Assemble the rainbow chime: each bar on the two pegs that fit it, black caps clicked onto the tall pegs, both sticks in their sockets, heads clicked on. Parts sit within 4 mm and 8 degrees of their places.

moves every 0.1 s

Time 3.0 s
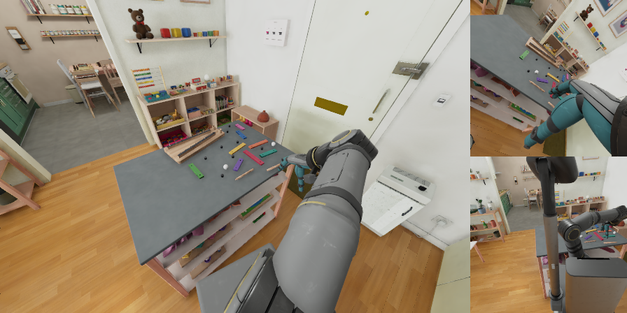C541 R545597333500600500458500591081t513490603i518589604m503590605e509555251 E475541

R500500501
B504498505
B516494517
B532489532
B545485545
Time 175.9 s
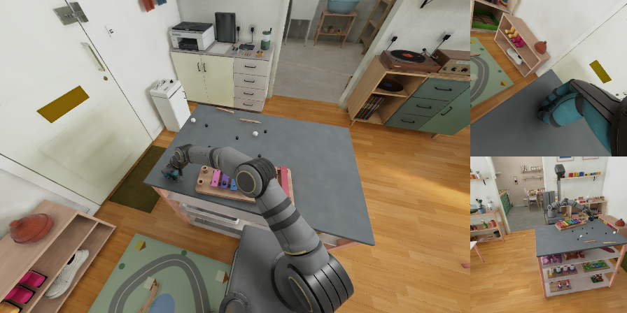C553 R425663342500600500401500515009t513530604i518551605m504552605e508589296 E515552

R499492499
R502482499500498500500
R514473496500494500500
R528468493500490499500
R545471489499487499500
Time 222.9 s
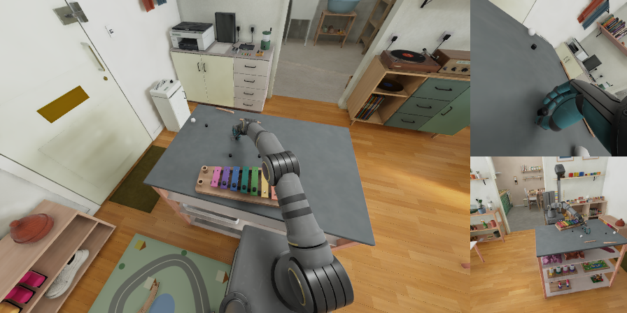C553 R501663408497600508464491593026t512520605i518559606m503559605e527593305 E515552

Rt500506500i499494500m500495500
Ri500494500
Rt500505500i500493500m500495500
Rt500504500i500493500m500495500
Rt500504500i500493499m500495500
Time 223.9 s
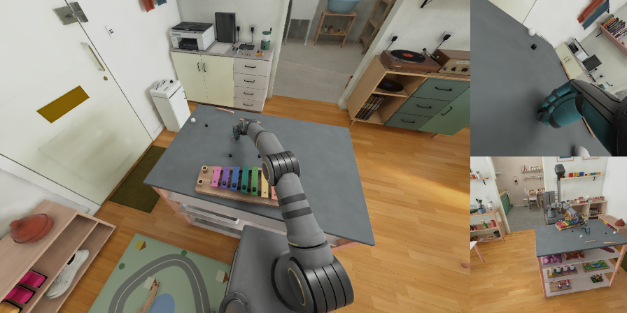C553 R501663408497600508464491593009t513528604i518548606m504550605e527593305 E515552

R499492497500499500500t501509498i499494498m500498499
R500483494500496500500m500497499
R505475482500490500500
R510473466499482500500
R514476451499475500500t501509497i499493497
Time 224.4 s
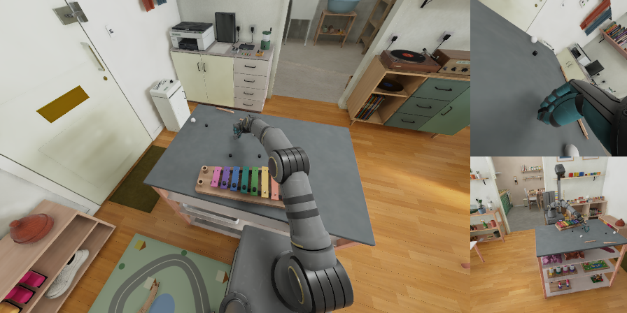C553 R503656403496600508455491589008t512528605i518548606m503550605e532584303 E515552

R516481442500470499500t502510496i499492497m500496498
R516486438500467500500t502511496
R516488436500465500500i500492497e552479479
R517489437499465500500
R517490437499464500500
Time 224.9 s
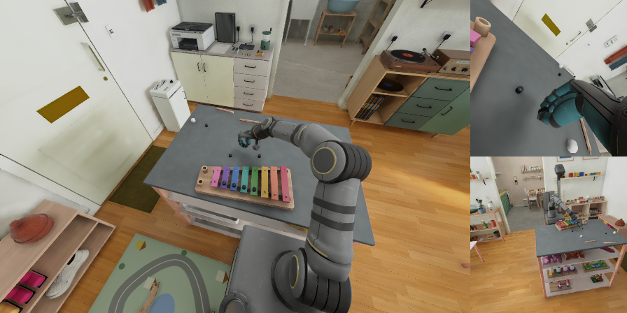C553 R510649378494600506420491559008t513528604i518547605m503550605e552569292 E515552

R517491438499464500500
R517491439499464500500
R518490439499464500500
R518490439499464500500
R518491437498464500500
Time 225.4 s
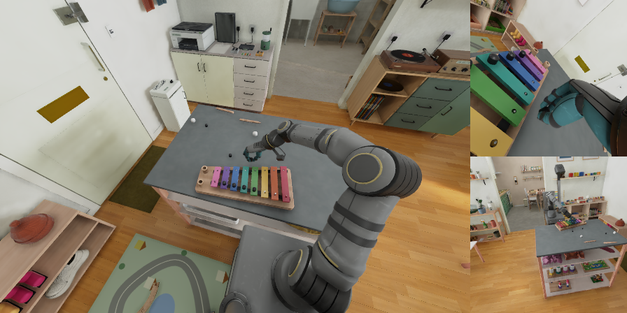C553 R518645352492600502401492511007t513529604i519547605m503550605e561563282 E515552

R518491437498465500500
R518490436498466500500
R518491437499468500500
R516495443499472500500
R513501452499477500500t499508498i499499500m501494498
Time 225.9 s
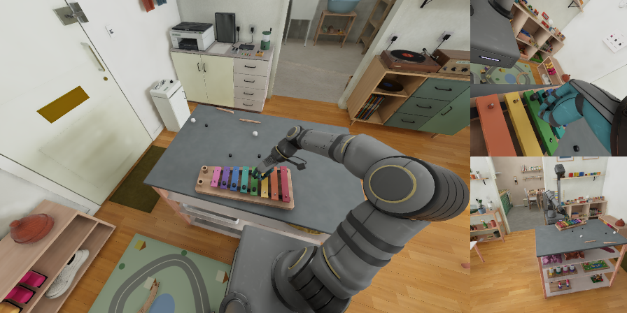C553 R526641325493600498407492463002t515532603i518542603m503551605e561556271 E515552

R509508466499484500500t499507498i499498500m501496499
R505512479499489500500
R501510490i500497499m500494498
Rt499505498i500499499
R499502498t499503499m500495498
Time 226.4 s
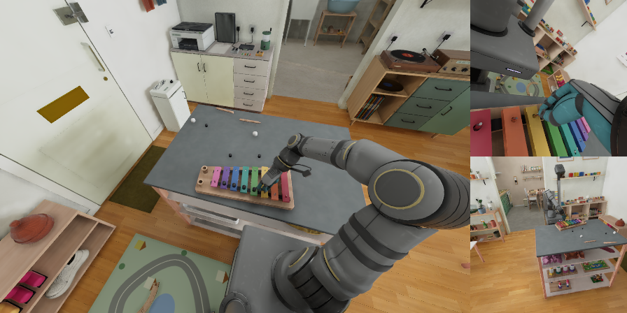C553 R528644316493600496414492449000t515533603i517540603m503551606e561555269 E515552

Ri500501500
Rt499504499
hold
R500502498
R501503497500500501500
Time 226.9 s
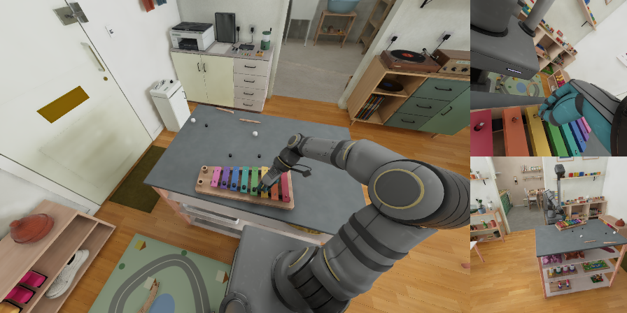C553 R529644316493600495414492449001t514533604i517541603m503551606e561555269 E515552

R501504497
R500504498
R499505499
R499506499
R499507499
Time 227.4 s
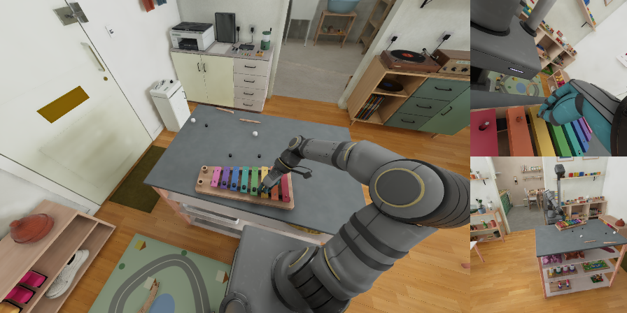C553 R529646316492600495415491449001t514533604i517541603m503551606e562556270 E515552

R498507499
R498507499
R498505499
hold
hold
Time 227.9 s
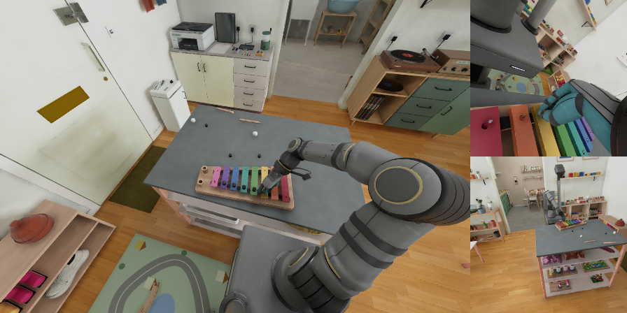C553 R529648316492600495415491449001t515533604i517541603m503551606e563557271 E515552

hold
Rt499503499m500497499
Rt500501500m500499500
Rt500499500i500501500m500501500
Rt500498500i500502500m500502500
Rt499498500i500503500m500502500
Rt499497500i500503500m500503500
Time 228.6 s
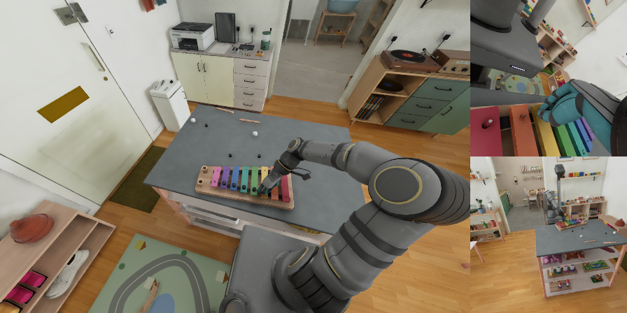C553 R529648316492600495415491449005t515531604i517543603m503553606e563557271 E515552

Rt499495500i500505501m500503500
Ri500505501m500502500
Rt500498500
Ri500501500
Rt499499500i500503500m500499499
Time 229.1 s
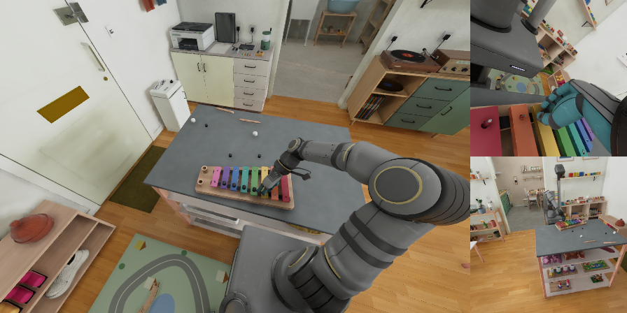C553 R529648316492600495415491449013t515527604i517548604m503556606e563557271 E515552

R498499499t499499501i500504501
R498497500t498498500i500505501
R498494501t499499501
R498492502t499499500
R498491502
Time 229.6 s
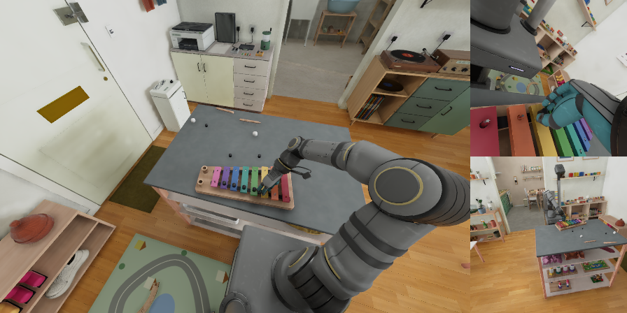C553 R529647316492600495415491449017t513525604i517554605m503555605e563556270 E515552

R498492501
R498495500
hold
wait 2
Rt500504500i500497500m500496500
Ri500496500m500495500
